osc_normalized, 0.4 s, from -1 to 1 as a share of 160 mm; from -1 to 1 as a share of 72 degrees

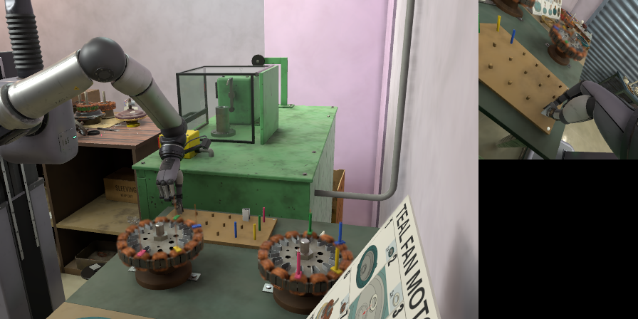R 425 -55 29, 17 -3 -98, -17 -99 0, 0, tips 12 31 105, 13 50 106, 5 37 62, -8 34 55. Base. Camera 712 -982 449, -13 94 -31, 99 13 -3

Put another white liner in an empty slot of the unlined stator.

[0.015, -0.073, 0.361, 0.002, -0.015, -0.071, 1.00, 0.000, 0.008, 0.002, 0.000, 0.000, 0.000, 0.000, 0.000, -0.012, 0.000, 0.000, -0.013, 0.000, 0.000, 0.000]
